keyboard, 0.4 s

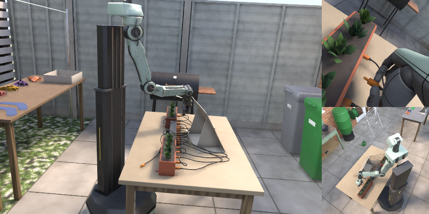R 235 737 2151, -5 98 -18, 22 19 96, 1, tips 23 41 128, 25 68 130, 8 54 76, -13 52 68. Base. Camera 803, 1 30 96, 100 -5 0

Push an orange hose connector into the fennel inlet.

> a7 f35 w16 i3 q7 j4 x1
